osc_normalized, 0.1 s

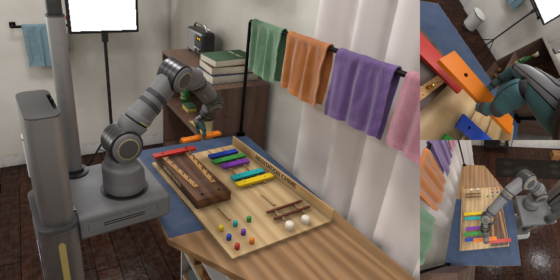R 484 268 127, 13 0 -99, 1 100 0, 16, tips 13 19 105, 13 57 106, 5 36 57. Base. Camera -250 -1035 838, 46 77 -44, 87 -49 4

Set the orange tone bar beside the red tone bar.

[-0.129, -0.029, -0.004, 0.000, 0.000, 0.000, 0.99, 0.000, 0.000, 0.000, 0.000, 0.000, 0.000, 0.000, 0.000, 0.000, 0.000, 0.000, 0.000]
